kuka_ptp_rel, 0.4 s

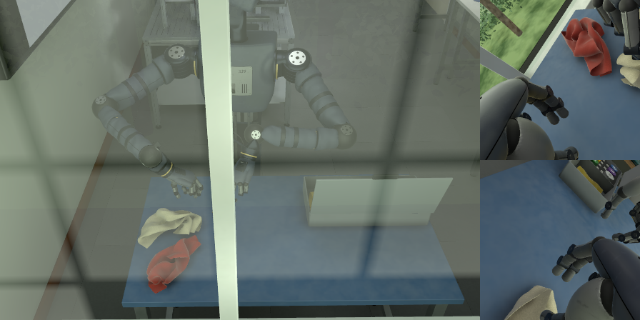R joints 66 49 -82 99 107 -64 -66, 453 -144 126, 0 0 -100, -27 96 0, 44, tips 15 17 124, 24 76 125, 6 77 125, -10 41 66, -22 39 60. L joints 58 35 -78 122 32 -78 60, 463 40 152, 0 0 -100, -92 39 0, 36, tips 15 -21 124, 23 -72 125, 6 -72 125, -10 -40 66, -22 -39 59. Torso joints 761. Base. Camera 1735 217 1272, -79 -10 -60, -12 99 -2

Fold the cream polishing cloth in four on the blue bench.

R: PTP_REL {A1 0.02, A2 -0.09, A3 -0.02, A4 -0.08, A5 -0.01, A6 -0.02, A7 0.03}
L: PTP_REL {A1 -0.03, A2 0.15, A3 0.03, A4 0.05, A5 0.05, A6 0.09, A7 -0.05}
L: GRIP(35.7)
SET_base({forward 0.0, left 0.0, turn_left -9.72})
